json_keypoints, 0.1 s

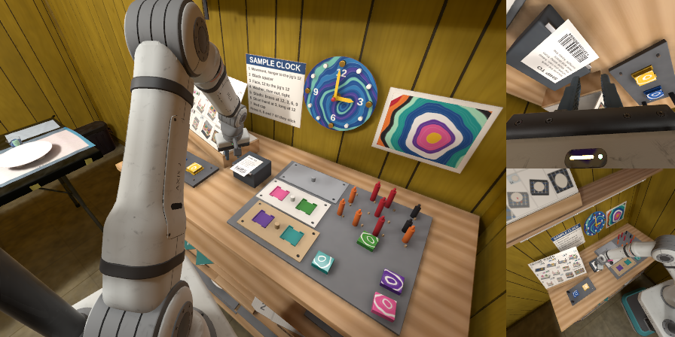R 486 438 134, 12 34 -93, -94 34 0, 30. Camera 114 -206 660, 46 63 -63, 79 -61 -4
{"arm": {"points": [471.7, 397.1, 246.4, 509.9, 429.4, 134.5, 462.8, 446.2, 134.5]}}

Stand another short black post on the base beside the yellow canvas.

{"arm": {"points": [491.5, 349.2, 249.1, 528.2, 376.4, 135.4, 481.4, 394.0, 135.4]}}
